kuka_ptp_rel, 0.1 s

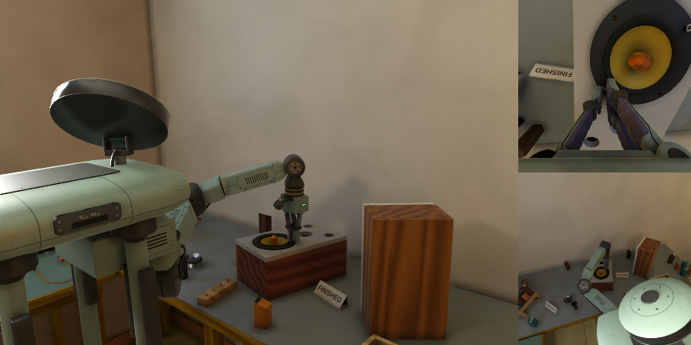R joints -44 104 76 86 76 105 142, 766 -11 173, 0 0 -100, 14 99 0, 6. Torso joints 604. Base. Camera -331 -899 701, 71 67 -21, 69 -73 -3

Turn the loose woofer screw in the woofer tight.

PTP_REL {A1 -0.01, A2 -0.10, A3 -0.10, A4 0.07, A5 0.11, A6 0.09, A7 2.39}
GRIP(21.2)
